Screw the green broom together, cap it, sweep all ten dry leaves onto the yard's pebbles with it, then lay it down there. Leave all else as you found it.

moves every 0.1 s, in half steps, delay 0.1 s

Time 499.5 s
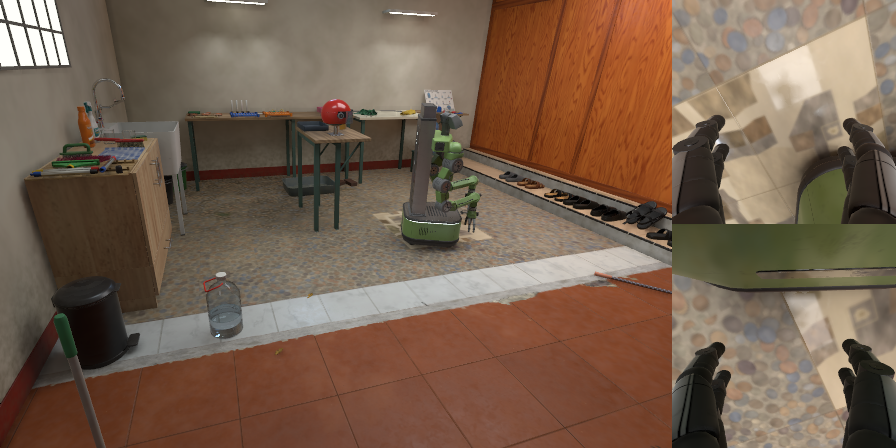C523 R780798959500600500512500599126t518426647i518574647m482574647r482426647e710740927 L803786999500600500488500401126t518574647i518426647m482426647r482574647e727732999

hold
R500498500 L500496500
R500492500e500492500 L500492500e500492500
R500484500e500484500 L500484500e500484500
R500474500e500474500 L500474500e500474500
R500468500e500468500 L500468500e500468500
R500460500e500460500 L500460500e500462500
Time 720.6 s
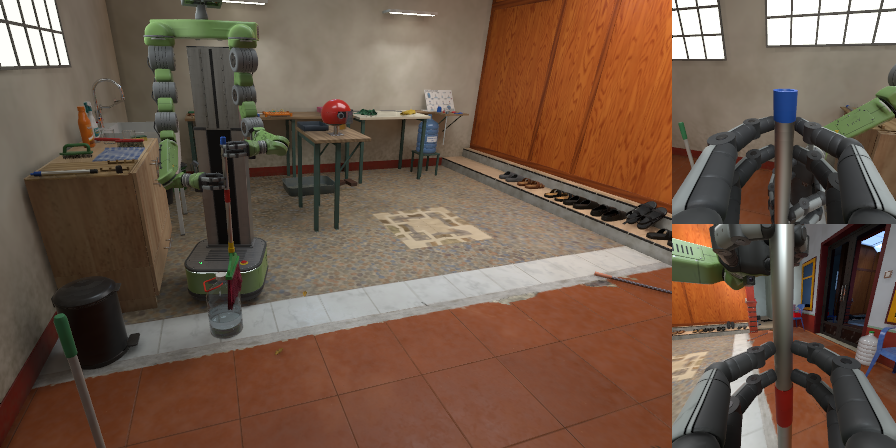C523 R379622659600501495495498400013t518485646i518514646m482514645r482484646e301566714 L382586659411500454454500589015t518515646i518485646m482485646r482516646e395575751

R500498503
hold
hold
Rt500522489i500466479m500472486r500528486 L496498502
Rt500510496i500484493m500488495r500513495
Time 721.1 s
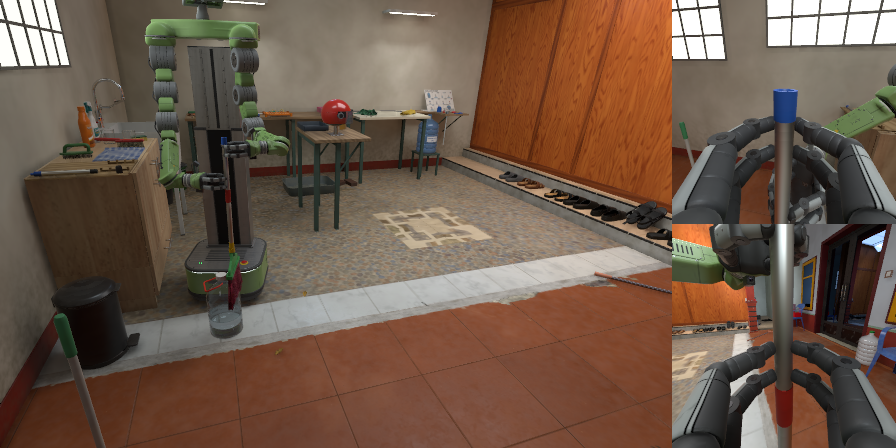C523 R379622659600501495495498400013t518485646i518514646m482514645r482484646e301566714 L383586659411500454454500589015t518515646i518485646m482485646r482516646e395575751

Rt500499500i500500501m500500501r500500501
Rt500499500i500501500m500501500r500499500
Rt500499500i500501500m500501500r500499500
Rt500499500i500502499m500502499r500499499
Rt500496499i500505499m500504499r500496499
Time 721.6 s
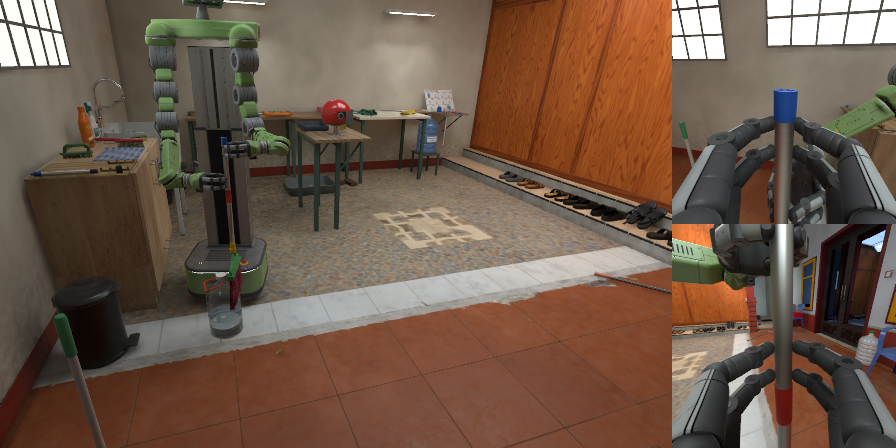C523 R379622659600501495495497400018t518482646i518517647m482516646r482482647e301566714 L383587659411500454454500589015t518515646i518485646m482485646r482515646e395575751

Rt500494500i500506500m500506500r500495500
hold
Rm500504501
Ri500502500
R493498503
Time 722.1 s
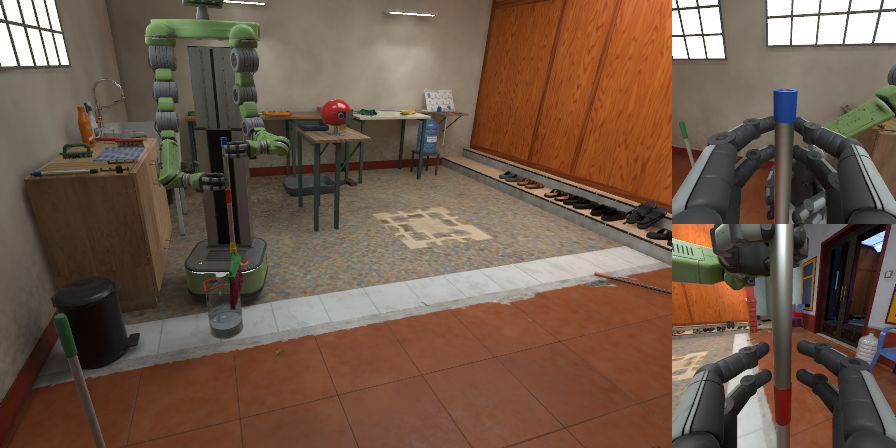C523 R379622659600501495495498400030t518477646i518522646m482522646r482477646e301566714 L383587659411500454454500589015t518515646i518485646m482485646r482516646e395575751

R485498504t501498500i500503500m500503500r500498500
R470498503500496500500r500497500 Li500537479r500464479
R456496503502492501500t500498500
R438492497502486501500i500501500
R419490496504482505500
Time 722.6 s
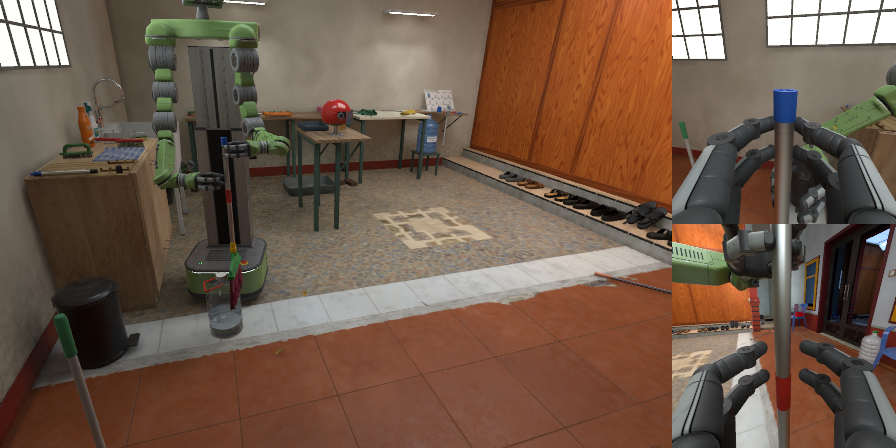C523 R372622659600501498498498400035t518474646i518525647m482525646r482474646e299566714 L383587660411500454454500589015t518515646i518485646m482485646r482515646e395575751

R403480492502484511500 L499504502
R391474494502488518500e451510531 L499512502500498500500
R383466495500496524500e452514554 L498526503500496500500e500502500
R376460495499502529500 L498540503500494500500
R372460497498506530500 L499550502500494500500
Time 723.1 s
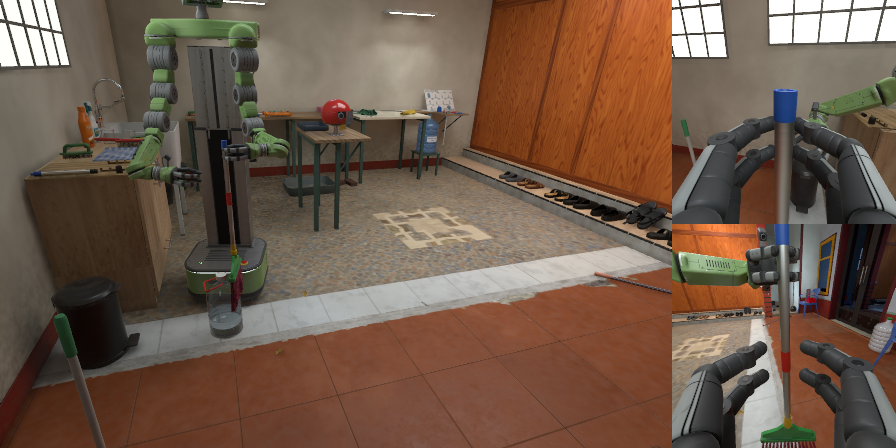C523 R346617657599516507507500400036t518474646i518526647m482525646r482474646e288566716 L383591659412500452452500588015t518515646i518485646m482485646r482515646e395575752

R371460494498508530500i500499500r500501500 L500556500500494500500
R374458498497506535500t500501500i500498500m500499500r500502500 L500560500500492500500
R373458505498502538500t500508498i500487497m500488497r500513497 L500560500500492500500
R373458515499496543500t500503500i500497500m500498500r500503500 L500560503500492500500
R373458522498494548500t500506499i500492498m500492498r500508498 L500558503500490500500
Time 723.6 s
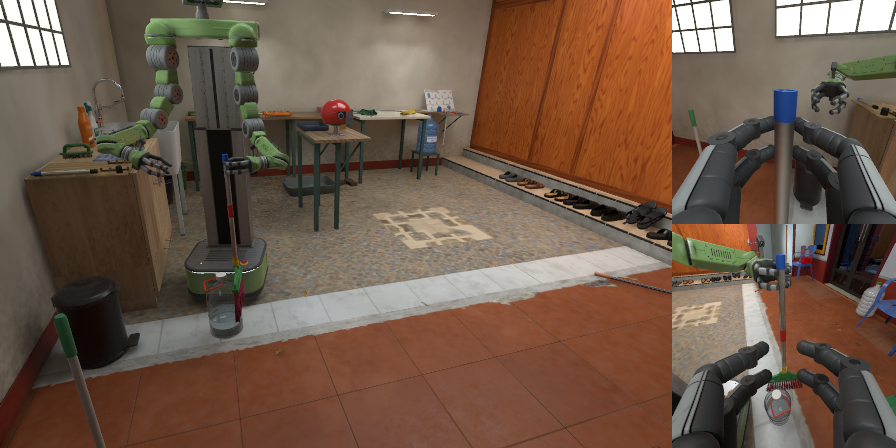C523 R313608656589545502502499400025t518478645i518519645m482520645r482481645e280564727 L383606659415500447447500585015t518515646i518485646m482485646r482515646e395577751

R375458526497492549500t500498501i500504501m500503501r500497501 L499560502500488500500
R376458529497490549500t500499501m500502501r500497501 L499558502500486500500
R376462529498490550500e483440500 L499558502500484500500e501504498
R375466531497490549500i500502501m500502501e486430502 L500560503500484500500e501510498
R377474535497490545500e487438508 L500560500500484500500e505508493
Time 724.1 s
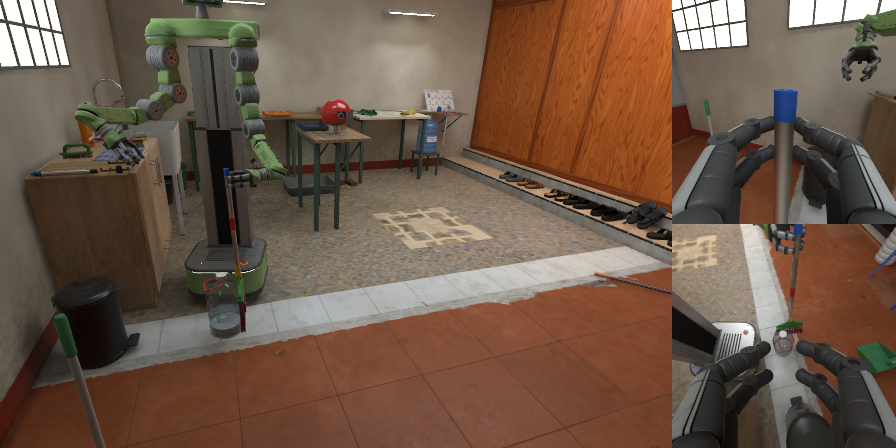C523 R280599663562578505509499400028t518478647i518522646m482521646r482479646e275554729 L383622659422500438438500578015t518515646i518485647m482485646r482515645e396577749

R377482537497490542500e487454511 L500560500500482500500e507504487
R376488539495492541500e486470512 L499554502500484500500e511496481
R374494542495490538500 L500548503500486500500
R375496543495490538500e486502512 L499536502499488502500
R375496543496490536500e486508512 L499524502499492502500e511496481
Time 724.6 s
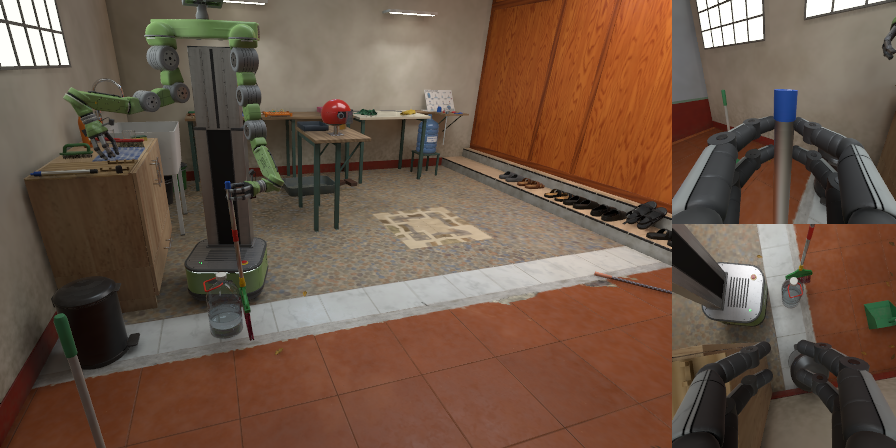C523 R247596672532595504517499401028t518478647i518522647m482522646r482478646e272544733 L384636658430500428428501570015t518515646i518485647m482485646r482515645e399578745

R376498542494492533500e481514509 L499510502m500536479r500466480e509494484
R373496540495492528500e472520502 L502500501500498500500e508490489
R374500542496492522500 Le502498497
R372496541498490516500
R372498541496490512500
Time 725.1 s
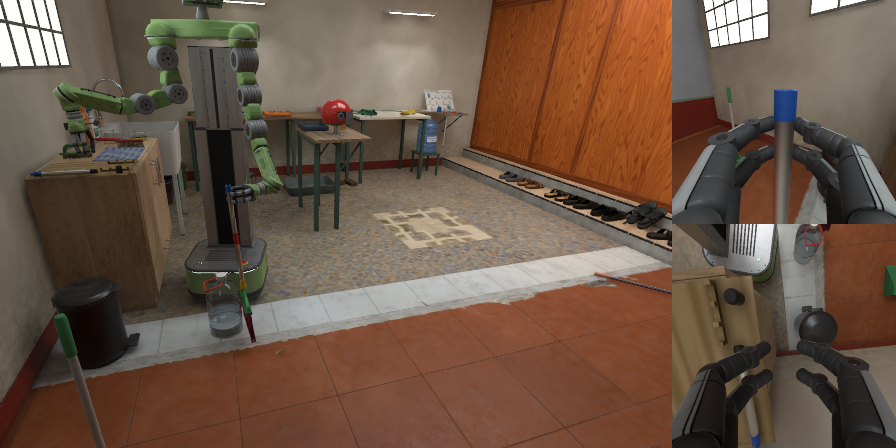C523 R215596683509600502523500403028t518478647i518522647m482522646r482478646e265548734 L384639658432501426426501568015t518515646i518485647m482484646r482515645e400577743

R372498541497490510500
R380498540497492510500
R394496535497492510500
R420496526
R446496518498496506500
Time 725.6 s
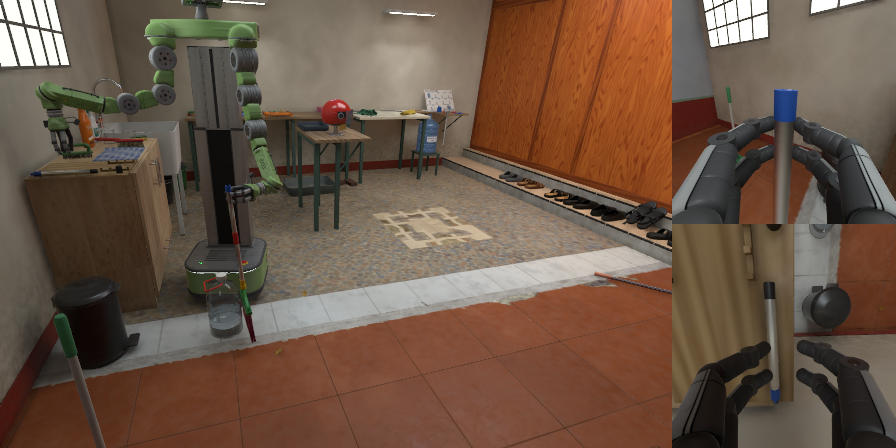C523 R185596692502600501531500405028t518478647i518522647m482522646r482478646e249547732 L383639658432501426426501568015t518515646i518485647m482484646r482515645e400577743

R470498511
hold
hold
Li500538477r500466481
hold
